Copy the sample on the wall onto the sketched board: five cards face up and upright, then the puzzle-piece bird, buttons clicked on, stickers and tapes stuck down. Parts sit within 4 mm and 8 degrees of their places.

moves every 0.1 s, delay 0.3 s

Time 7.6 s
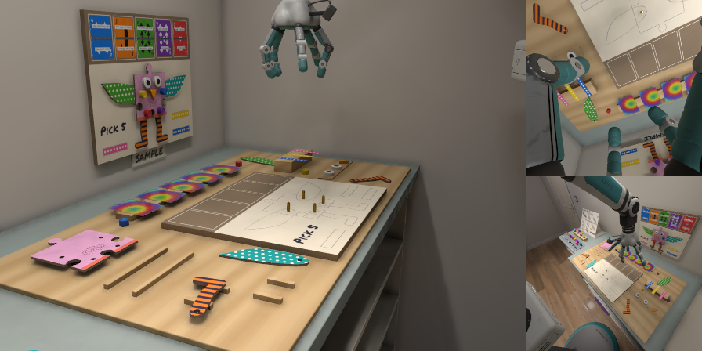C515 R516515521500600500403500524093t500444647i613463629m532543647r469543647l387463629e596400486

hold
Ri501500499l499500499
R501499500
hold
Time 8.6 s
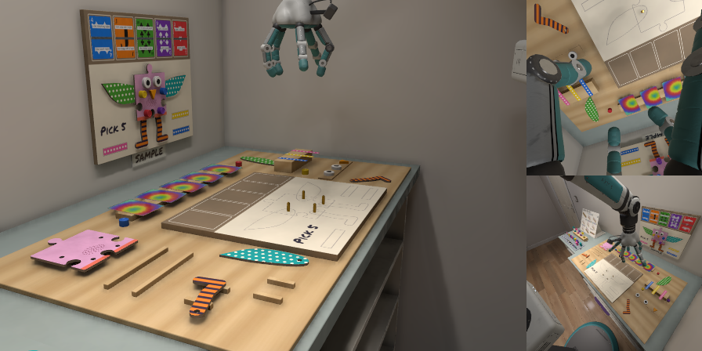C515 R516515522500600500404500526091t500446647i613463629m532543647r468543647l387463629e594399484

B523547461
Rl498499498 B520540466
B514529475
B507516486
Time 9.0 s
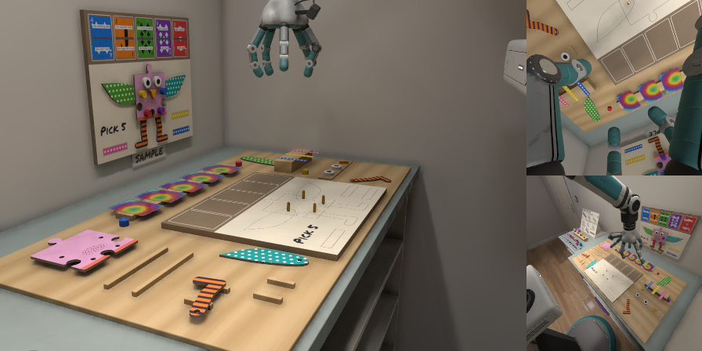C515 R508515520500600500407500537091t500446647i613463629m532543647r468543647l389464631e583399474

Rl500500499
hold
hold
hold
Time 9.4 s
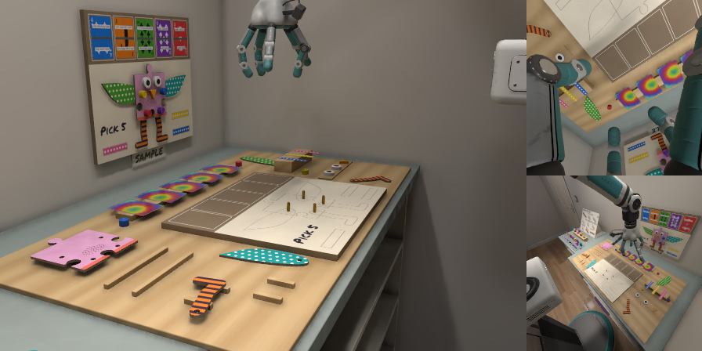C515 R505515520500600500409500542091t500446647i613463629m532543647r468543647l387463629e578399471

Rl500500501
hold
Rl500500501
hold
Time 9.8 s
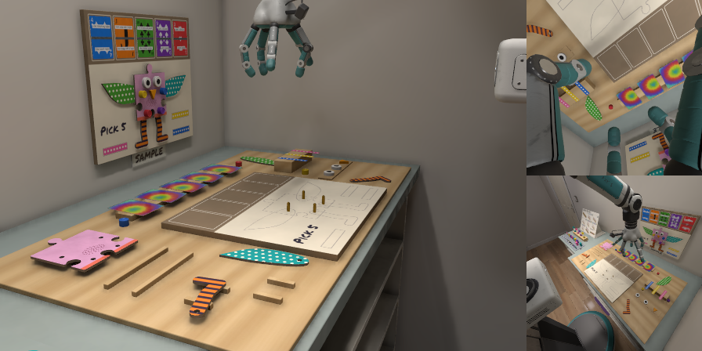C515 R505515520500600500409500542091t500446647i613463629m532543647r468543647l387463629e578399471

hold
R501501500l499500499
R501505500e499506500
R501510500e500512500
